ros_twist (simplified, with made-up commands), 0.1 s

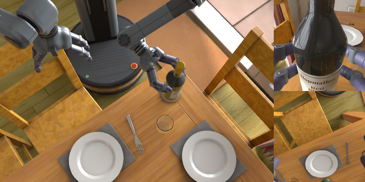R 511 -162 388, 0 0 -100, 0 100 0, 151, tips 22 -87 176, 22 87 176, -22 87 176, -22 -87 176. L 601 238 148, 77 54 -34, 58 -82 0, 70, tips 22 45 176, 22 -44 176, -22 -45 176, -22 45 175. Camera 989 -24 1282, -32 8 -94, 24 97 1

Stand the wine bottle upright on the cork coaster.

right_twist: {linear: {x: 0.000, y: 0.000, z: 0.000}, angular: {x: 0.00, y: 0.00, z: 0.00}}
right_gripper: {position: 0.151}
right_thumb: {thumb_x: 0.000, thumb_y: 0.000, thumb_z: 0.000}
right_index: {index_x: 0.000, index_y: 0.000, index_z: 0.000}
right_middle: {middle_x: 0.000, middle_y: 0.000, middle_z: 0.000}
right_ring: {ring_x: 0.000, ring_y: 0.000, ring_z: 0.000}
left_twist: {linear: {x: 0.000, y: 0.000, z: 0.000}, angular: {x: 0.00, y: 0.00, z: 0.00}}
left_gripper: {position: 0.071}
left_thumb: {thumb_x: 0.000, thumb_y: 0.025, thumb_z: 0.000}
left_index: {index_x: 0.000, index_y: -0.028, index_z: 0.002}
left_middle: {middle_x: 0.000, middle_y: -0.028, middle_z: 0.001}
left_ring: {ring_x: 0.000, ring_y: 0.029, ring_z: 0.001}
